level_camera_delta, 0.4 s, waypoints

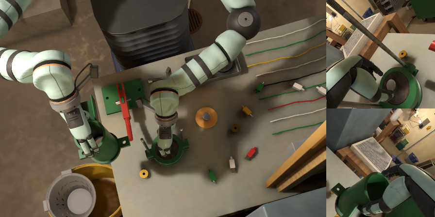R -260 931 249, 1 100 0, 26 0 -97, 68, tips 15 0 105, 20 81 105, 5 81 105. L -106 1221 290, 0 100 0, 0 0 100, 25, tips 13 -13 105, 13 -65 106, 5 -37 62. Base. Camera 1303, -9 94 32, 100 9 0

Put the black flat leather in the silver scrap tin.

R500495501500500500485t505561479i497464496m500468493 L500527500499499500491t500494500i500507500m500500501 B500500500
